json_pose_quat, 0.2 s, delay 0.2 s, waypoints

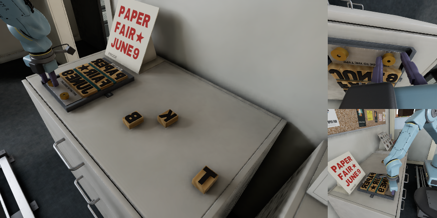R 443 399 33, 1 0 -100, -34 94 0, 38. Base. Camera 305 -266 434, 53 52 -67, 71 -70 2
{"arm": {"position": [0.443, 0.399, 0.033], "rotation": [0.004, -0.174, 0.985, 0.000], "gripper": 0.038}, "base": [0.000, 0.000, 0.000]}

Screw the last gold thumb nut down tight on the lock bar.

{"arm": {"position": [0.443, 0.400, 0.033], "rotation": [0.003, -0.174, 0.985, 0.002], "gripper": 0.018}}
